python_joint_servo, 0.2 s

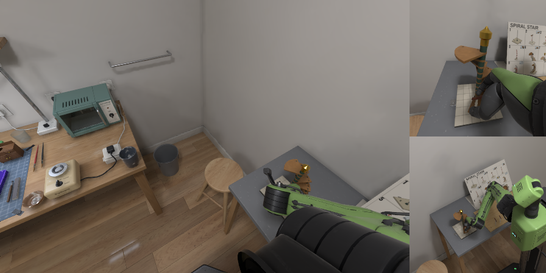R joints -43 56 132 -99 160, 248 -451 99, 42 -19 -89, -41 -91 0, 19, tips 15 23 124, 16 70 125, 7 43 74, -10 41 66. Torso joints 770. Base. Head -29 46. Camera 121 -39 727, 61 -33 -72, -48 -88 0
arm.servo_j([-0.743, 0.985, 2.299, -1.723, 2.790])
arm.gripper.move(0.019)
arm.move_thumb(0.015, 0.023, 0.124)
arm.move_index(0.016, 0.070, 0.125)
arm.move_middle(0.007, 0.043, 0.074)
arm.move_ring(-0.010, 0.041, 0.066)
torso.move(0.770)
base.move(0.000, 0.000, 0.000)
head.move(-0.499, 0.801)

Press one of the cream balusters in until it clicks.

arm.servo_j([-0.735, 0.992, 2.301, -1.715, 2.705])
arm.gripper.move(0.025)
arm.move_thumb(0.015, 0.019, 0.124)
arm.move_index(0.015, 0.075, 0.125)
